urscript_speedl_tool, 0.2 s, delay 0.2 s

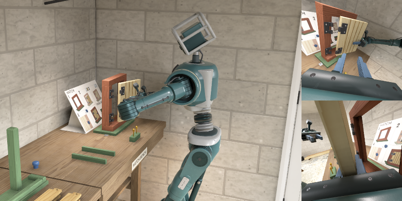R -101 629 2322, -63 -2 -78, -78 -1 63, 22. L -63 545 2062, -18 30 94, 98 -7 21, 35. Base. Camera 804, 1 25 97, 100 -4 0

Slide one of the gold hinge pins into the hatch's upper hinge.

speedl(in_tool([0.000, 0.000, 0.000, 0.00, 0.00, 0.00]), a=5) # right
rq_move(255) # right
speedl(in_tool([-0.219, -0.021, 0.118, 0.43, -1.10, -0.14]), a=5) # left
rq_move(173) # left
set_base([0.000, 0.000, 0.00])
